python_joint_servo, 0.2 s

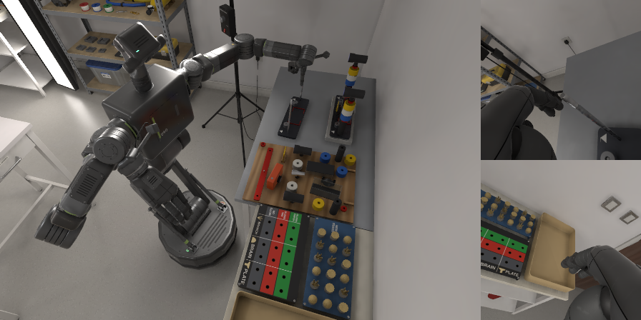R joints 98 64 -48 115 -95 109 -134, 381 -306 450, 0 0 -100, 100 0 0, 96, tips 15 -12 123, 21 106 124, 4 106 125, -13 107 122, -28 104 102. L joints 67 81 -64 74 54 -113 119, 314 689 198, 0 0 -100, 70 -72 -1, 91, tips 15 6 125, 23 -100 126, 6 -99 125, -10 -41 66, -22 -39 59. Torso joints 381. Base. Camera 770 -511 1126, -36 50 -79, 84 54 -5
right.servo_j([1.709, 1.120, -0.831, 2.011, -1.661, 1.907, -2.347])
right.gripper.move(0.096)
right.move_thumb(0.015, -0.012, 0.123)
right.move_index(0.021, 0.106, 0.124)
right.move_middle(0.004, 0.106, 0.125)
right.move_ring(-0.013, 0.107, 0.122)
right.move_little(-0.028, 0.104, 0.102)
left.servo_j([1.175, 1.406, -1.121, 1.293, 0.936, -1.974, 2.085])
left.gripper.move(0.091)
left.move_thumb(0.015, 0.006, 0.125)
left.move_index(0.023, -0.100, 0.126)
left.move_middle(0.006, -0.099, 0.125)
left.move_ring(-0.010, -0.041, 0.066)
left.move_little(-0.022, -0.039, 0.059)
torso.move(0.381)
base.move(0.000, 0.000, 0.000)

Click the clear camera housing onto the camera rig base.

right.servo_j([1.707, 1.121, -0.831, 2.013, -1.661, 1.905, -2.346])
left.servo_j([1.340, 1.407, -1.255, 1.292, 0.941, -2.010, 2.062])
left.move_thumb(0.015, 0.005, 0.125)
left.move_middle(0.006, -0.100, 0.125)
left.move_ring(-0.010, -0.040, 0.065)
left.move_little(-0.021, -0.039, 0.059)
